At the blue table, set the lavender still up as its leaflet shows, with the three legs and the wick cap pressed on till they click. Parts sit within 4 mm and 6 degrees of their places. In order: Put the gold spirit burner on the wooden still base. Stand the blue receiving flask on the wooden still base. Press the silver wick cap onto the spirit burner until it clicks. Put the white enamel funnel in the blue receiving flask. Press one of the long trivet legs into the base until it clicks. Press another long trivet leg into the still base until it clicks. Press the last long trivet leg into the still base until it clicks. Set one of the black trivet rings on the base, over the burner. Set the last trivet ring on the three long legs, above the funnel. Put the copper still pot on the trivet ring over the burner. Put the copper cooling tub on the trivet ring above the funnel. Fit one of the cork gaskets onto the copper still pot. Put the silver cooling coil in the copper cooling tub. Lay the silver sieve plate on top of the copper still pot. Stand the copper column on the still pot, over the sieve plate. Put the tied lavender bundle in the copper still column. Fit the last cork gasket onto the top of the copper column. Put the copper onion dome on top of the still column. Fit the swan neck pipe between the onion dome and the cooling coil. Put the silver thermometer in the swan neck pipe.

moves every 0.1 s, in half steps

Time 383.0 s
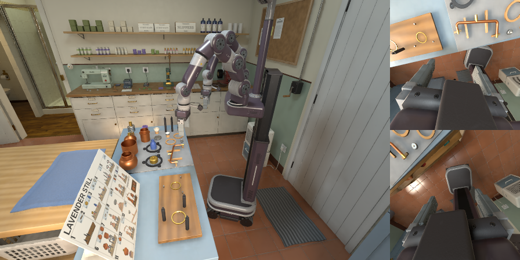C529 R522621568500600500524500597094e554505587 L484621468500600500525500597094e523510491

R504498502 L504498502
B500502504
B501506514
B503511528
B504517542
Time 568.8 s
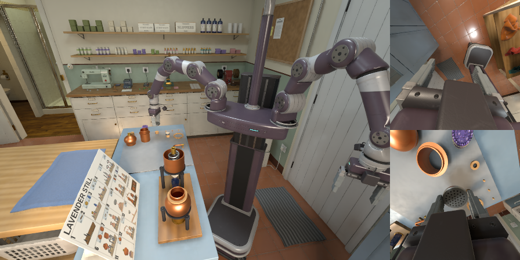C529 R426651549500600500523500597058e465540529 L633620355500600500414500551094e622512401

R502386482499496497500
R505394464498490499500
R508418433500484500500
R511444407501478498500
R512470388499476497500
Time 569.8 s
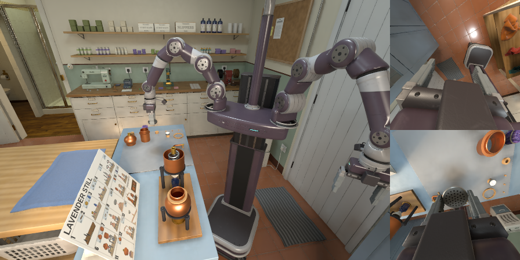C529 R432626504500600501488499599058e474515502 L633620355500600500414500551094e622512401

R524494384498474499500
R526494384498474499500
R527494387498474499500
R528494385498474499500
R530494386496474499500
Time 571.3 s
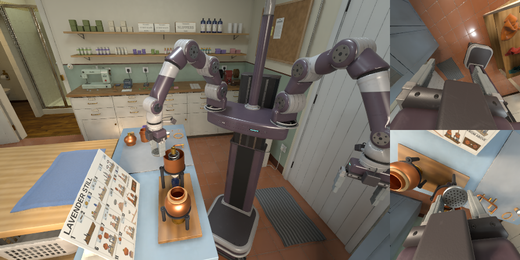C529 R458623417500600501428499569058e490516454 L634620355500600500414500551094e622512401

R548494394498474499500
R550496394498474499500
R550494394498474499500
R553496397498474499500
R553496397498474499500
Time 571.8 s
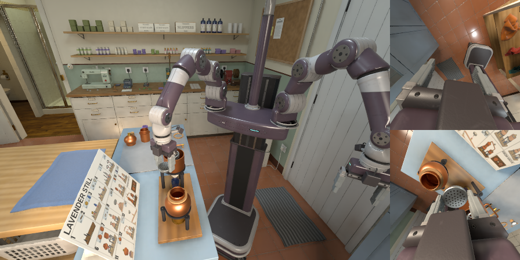C529 R469622392500600501415499553058e497523440 L634620355500600500414500551094e622512401

R552508403498476499500
R549524413498478499500
R537548436498482499500
R525562460498488499500
R512556483
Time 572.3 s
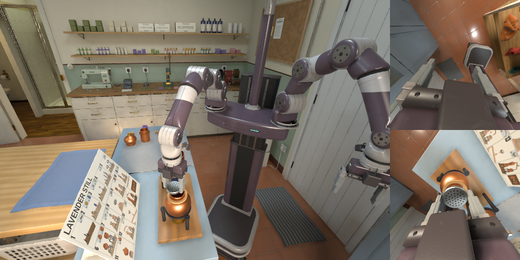C529 R480632372500600502407500537058e501538428 L634621355500600501414500551094e622512401

R504538495
R500518500
hold
hold
hold
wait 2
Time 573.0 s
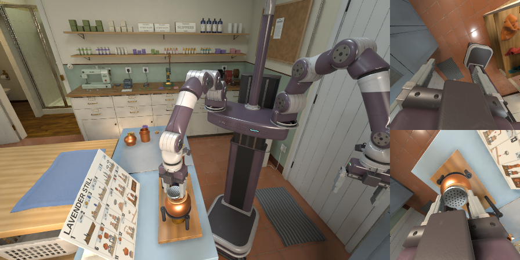C529 R480636372500600501407500537058e501542426 L634621355500600501414500551094e622512401

R498498508
hold
hold
hold
hold
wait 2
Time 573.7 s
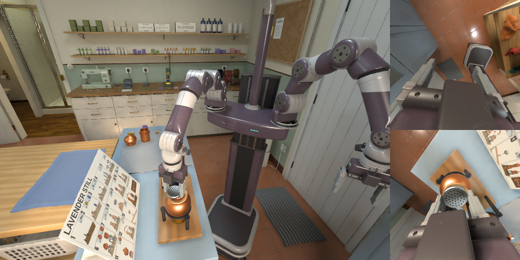C529 R480636372500600501407500537058e501541426 L634621355500600501414500551094e622512401

R505502516
R512506529497500501500
R512510527
R509514519
R503518509
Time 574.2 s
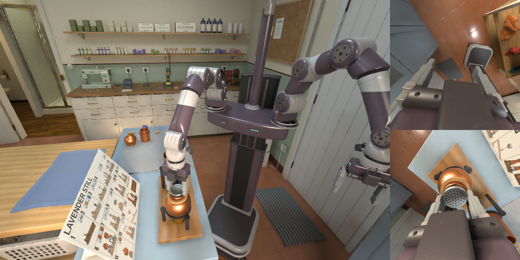C529 R482639377500600500407500537058e502538428 L634620355500600500414500551094e622512401

R499516504
hold
R499502504
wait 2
R501502504500500500515
hold
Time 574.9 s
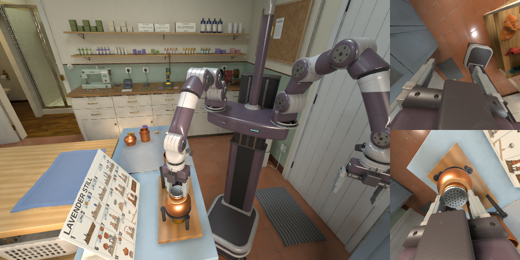C529 R482640377500600500407500537074e502540427 L634621355500600501414500551094e622512401

hold
hold
hold
hold
R497482503
R496462505
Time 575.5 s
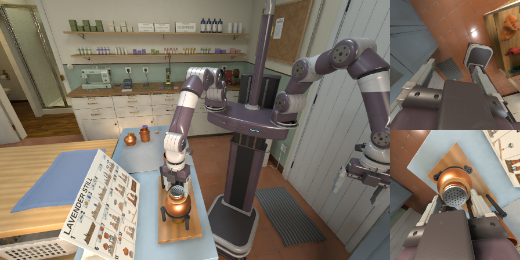C529 R482638377500600500407500537073e502539428 L634621355500600501414500551094e622512401

R491434516
R480418529501502498500
R463426551499506497500
R449450574499508497500
R439476588499508497500
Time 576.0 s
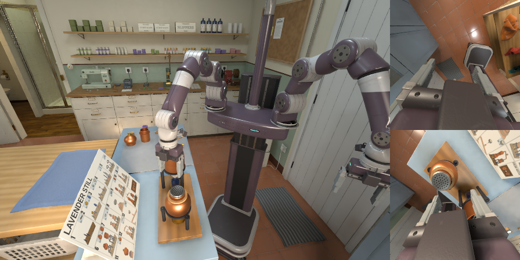C529 R474623388501600498409502541073e500525437 L634620355500600501414500551094e622512401

R434492595498508499500
R436500597498510499500
R437500600498510499503
R439500600498510499500
R441502601498510499500
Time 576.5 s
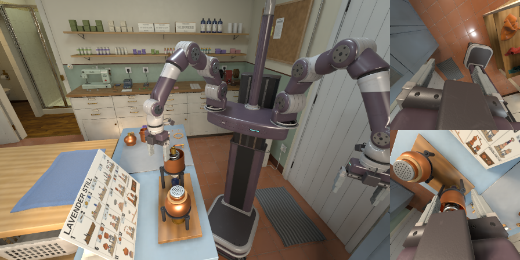C529 R458623413502600495412504548076e491517451 L634620355500600501414500551094e622512401

R441502601497508501500
R443502601497508501500
R445500602497510501500
R445500602497510501504
R446502605499510502500
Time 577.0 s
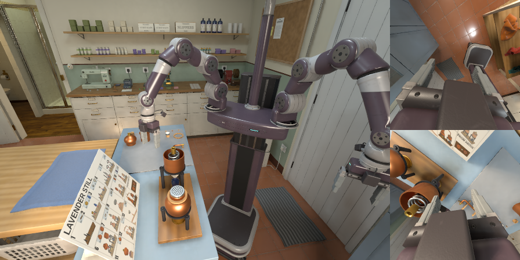C529 R443623438501600491416506555080e483515466 L634620355500600501414500551094e622512401

R448502605499508502506
R450500606499508504500
R450500606499510504500
R452502606499510504500
R454502607499510504500
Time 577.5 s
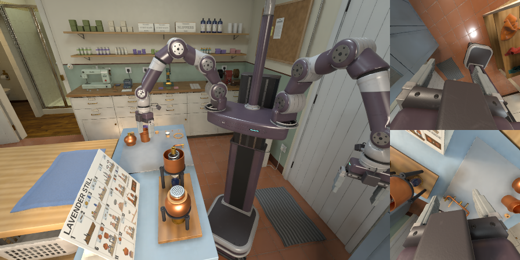C529 R430623465498599489421505561082e477515481 L633620355500600501414500551094e622512401

R456502608499510504500
R456500608499508504500
R457500610499508504500
R459502611501510504500
R461502611500510506500
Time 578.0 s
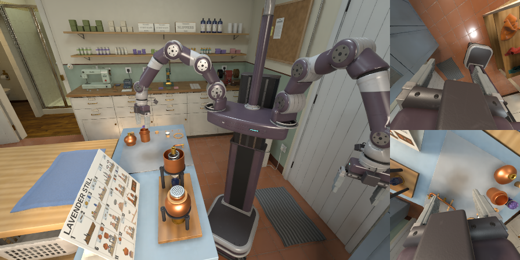C529 R419624492494599487426505567082e472518496 L633620355500600501414500551094e622512401

R463502610500510506500
R465500611500510506500
R465500611501510504500
R466502613501510504500
R469504612501510504500
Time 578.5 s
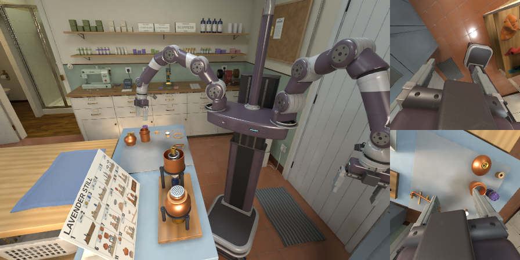C529 R410624520489598486432503573082e468524512 L633620355500600501414500551094e622512401

R471510611501510504500
R473520607500508506500
R477546591501508504500
R483572572501506504500
R491586543503504503500
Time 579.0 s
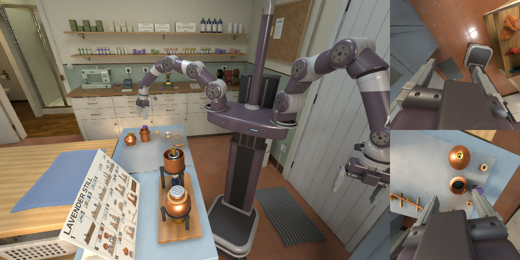C529 R403636543486598486436502577082e464538526 L633620355500600500414500551094e622512401

R498582520
R500562506501502503500
R502538501
R504518501
hold
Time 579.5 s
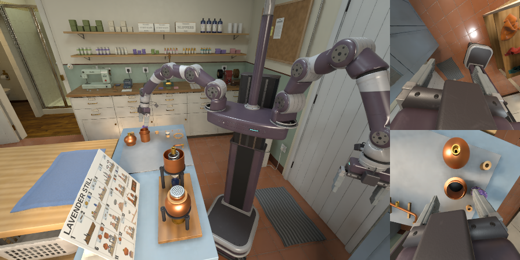C529 R403648544485598487437501578082e461549528 L633620355500600500414500551094e622512401

R502498501
hold
hold
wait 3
R503498497
hold
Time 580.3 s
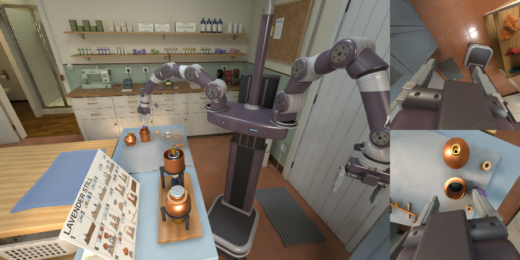C529 R403648544484598487437500578082e461549528 L633620355500600500414500551094e622512401

hold
hold
R501510496
R497524495
R494542492
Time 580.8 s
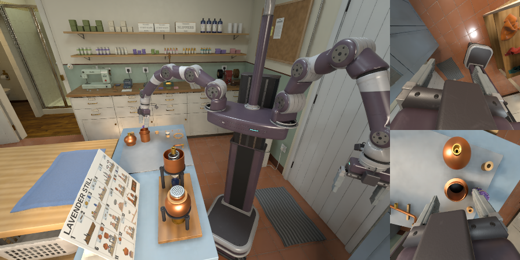C529 R403651543485598487437500578082e460551528 L633620355500600500414500551094e622512401

R492554491
R494556492
R497548497
R501532498
R502518501
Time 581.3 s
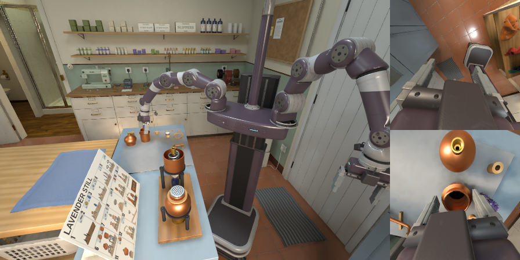C529 R401664542485598487437501578082e458562528 L633620355500600500414500551094e622512401

R503508499
hold
hold
hold
R502498501500500500460
R502498501500500500460
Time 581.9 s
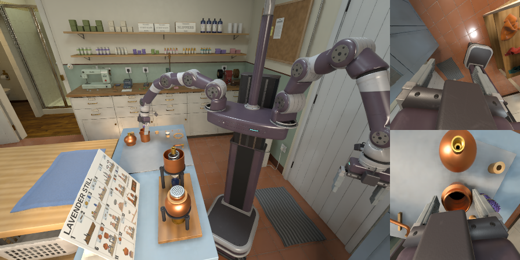C529 R401664542485598487437500578082e458563528 L633620355500600500414500551094e622512401

R502496501500500500460
R503498499500500500460
R502498501500500500490
R502498501500500500490
R502498501500500500490
hold
R502498501502500501500
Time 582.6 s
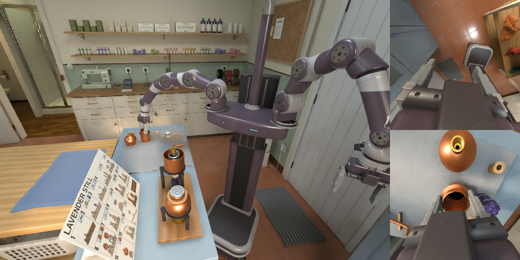C529 R401665542485598487437501578061e458563528 L633620355500600500414500551094e622512401

hold
hold
R503482499
R503464499
R503446490
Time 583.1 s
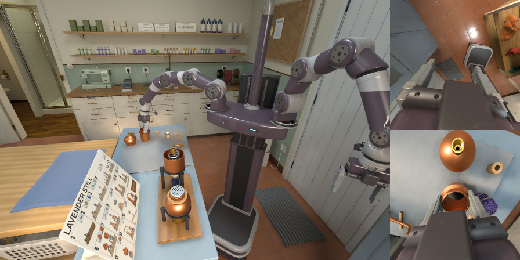C529 R401662542485598488437500578061e458560527 L633620355500600500414500551094e622512401

R507438477500498500500
R513438452500496500500
R519442426501494498500
R525450407501492498500
R528454400501490498500
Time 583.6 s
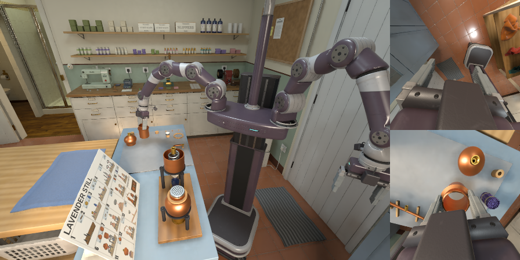C529 R405648528485598488434499575061e460543519 L633620355500600500414500551094e622512401

R531458396501490498500
R533458395499492497500
R533458395499492497500
R534458398499490497500
R536460398500490500500
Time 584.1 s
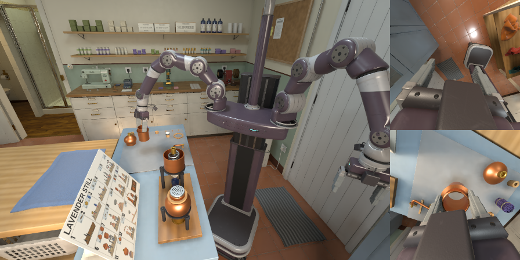C529 R413637501487598488428499570061e465528503 L633620355500600500414500551094e622512401

R536460398500492500500
R538458399499492497500
R538458399499492497500
R540458399498490499500
R542460400498490499500
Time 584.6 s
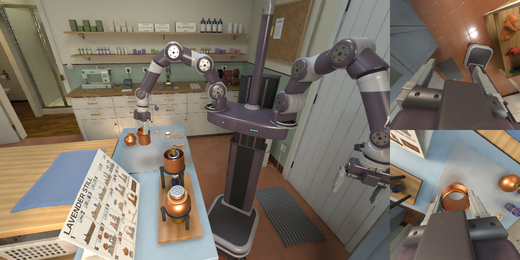C529 R422628475488598487424499564061e473518488 L633620355500600500414500551094e622512401

R542460400499492497500
R544460401499492497500
R544458401498490499500
R546458401498490499500
R548458402498492499500
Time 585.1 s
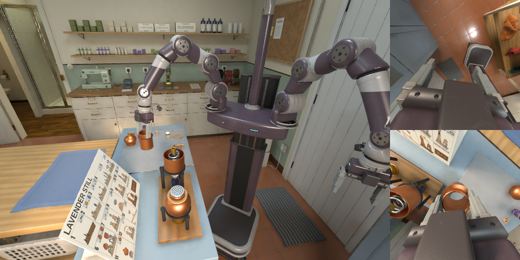C529 R433618449489599486419499558061e483511476 L633620355500600500414500551094e622512401

R549460404498492499500
R549460404498492499500
R549458404499490497500
R551458405498490499500
R551458405498492499500
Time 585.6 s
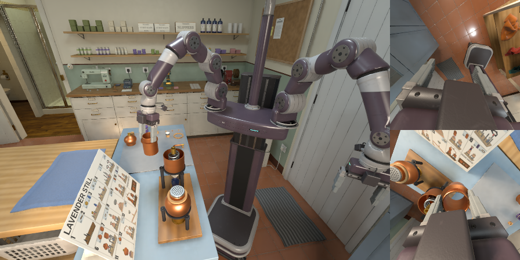C529 R446608424491599486415500552061e492507466 L633620355500600500414500551094e622512401

R553460406498492499500
R555458406498492499500
R557460407496490499500
R556458409496490499500
R557458411498492499500
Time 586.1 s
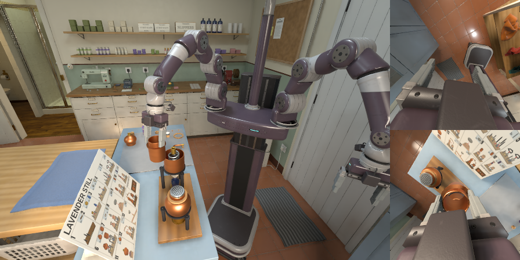C529 R460598399492598484411500546061e500507457 L634620355500600500414500551094e622512401

R558458409497492501500
R560462410497492501500
R559468412497490501500
R554488421497492501500
R548516433496492499500
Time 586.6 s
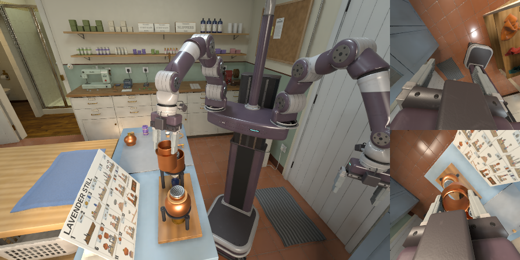C529 R475590377492598483408499539061e506511446 L634620355500600500414500551094e622512401

R533556456
R518586476498498499500
R507596492
R502586501
R501562504
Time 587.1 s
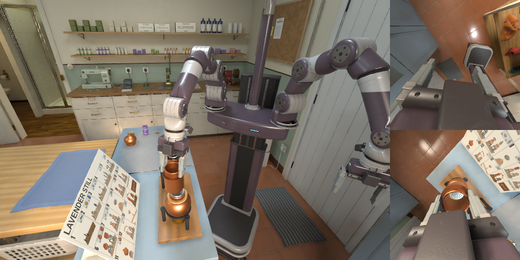C529 R479610369493598482407500537061e506522437 L634620355500600501414500551094e622512401

R500538506
R501516504
hold
hold
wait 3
R498498508
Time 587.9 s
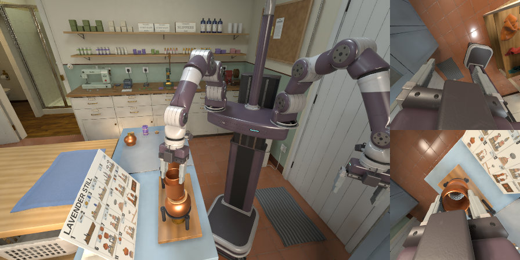C529 R480616369493598482407500537061e505524436 L634620355500600501414500551094e622512401

hold
R498496506
hold
hold
hold
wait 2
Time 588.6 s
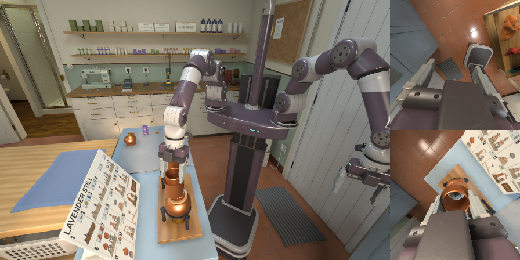C529 R479616370493598482407500537061e505524436 L634621355500600501414500551094e622512401

R505500516
R511504526498500499500
R509510526
R507516519
R503520511
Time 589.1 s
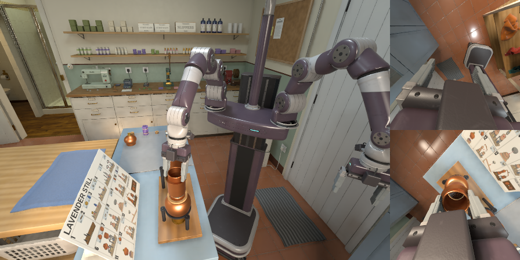C529 R481618374493598481407501537061e506522438 L634620355500600501414500551094e622512401

R500522506
R499520504
R499518502
R499514504
R498510506
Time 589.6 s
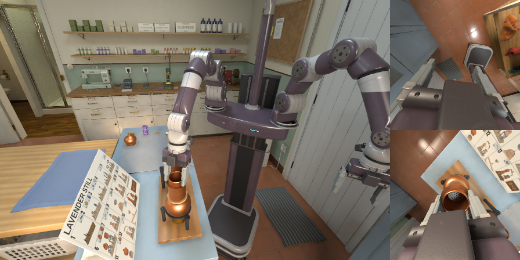C529 R481624374493598481407501537061e505525436 L634621355500600501414500551094e622512401

R499504504
hold
hold
R499502504500500500514
hold
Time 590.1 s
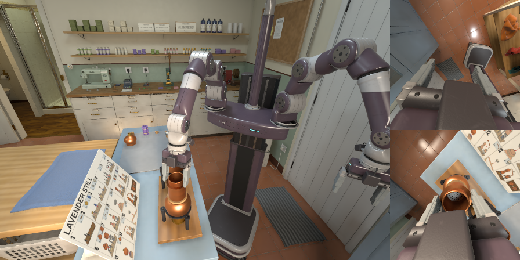C529 R481625374493598481407501537075e505525436 L634620355500600501414500551094e622512401

R499500502
hold
hold
hold
R499484502
R499466504
